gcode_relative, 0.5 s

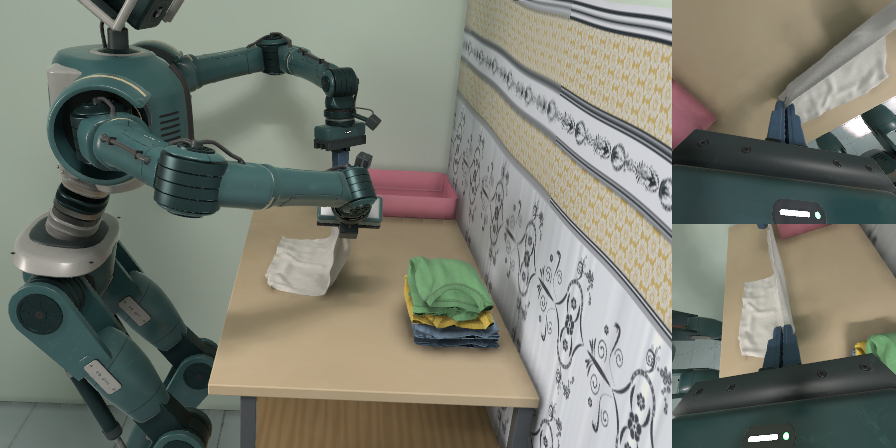R 462 -146 153, 3 79 -62, 100 -5 0, 2. L 469 104 165, 7 -7 -100, -78 -62 -1, 2. Base. Camera 341 -1385 646, 8 93 -37, 100 -6 6

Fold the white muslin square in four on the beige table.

T1 G91 G1 X6.3 Y0.4 Z-15.5 A-2.1 B-1.1 C-1.5 S0.0
T2 G91 G1 X19.0 Y-0.9 Z-23.4 A0.4 B-1.0 C1.6 S0.0
